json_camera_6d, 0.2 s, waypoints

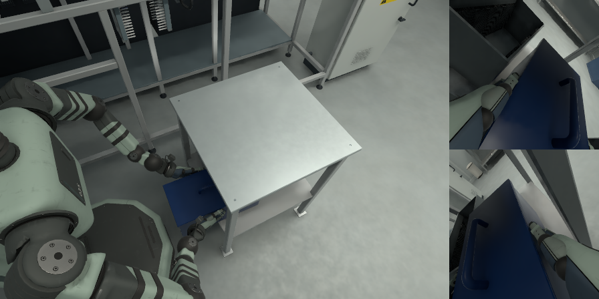R -74 217 1049, -21 -71 68, 79 29 54, 25, tips 47 87 62, 23 120 81, 4 130 85, -15 121 82. L -105 142 1088, 69 69 -21, -48 22 -85, 25, tips 46 -87 62, 22 -120 82, 4 -130 85, -15 -123 81. Camera 1172, 3 -55 -84
{"right": {"position": [-0.074, 0.217, 1.049], "rotation": [0.579, -0.647, -0.496, 0.789, 0.289, 0.543], "gripper": 0.025, "thumb": [0.047, 0.087, 0.062], "index": [0.023, 0.120, 0.081], "middle": [0.004, 0.130, 0.085], "ring": [-0.015, 0.121, 0.082]}, "left": {"position": [-0.105, 0.142, 1.088], "rotation": [0.539, -0.687, -0.488, -0.482, 0.224, -0.847], "gripper": 0.025, "thumb": [0.046, -0.087, 0.062], "index": [0.022, -0.120, 0.082], "middle": [0.004, -0.130, 0.085], "ring": [-0.015, -0.123, 0.081]}}

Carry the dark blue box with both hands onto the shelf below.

{"right": {"position": [-0.080, 0.187, 1.059], "rotation": [0.558, -0.659, -0.505, 0.759, 0.157, 0.632], "gripper": 0.011, "thumb": [0.047, 0.087, 0.063], "index": [0.026, 0.102, 0.096], "middle": [0.010, 0.099, 0.106], "ring": [-0.012, 0.109, 0.092]}, "left": {"position": [-0.086, 0.161, 1.068], "rotation": [0.513, -0.697, -0.502, -0.579, 0.151, -0.801], "gripper": 0.011, "thumb": [0.047, -0.087, 0.063], "index": [0.022, -0.110, 0.091], "middle": [0.010, -0.101, 0.106], "ring": [-0.011, -0.096, 0.100]}}
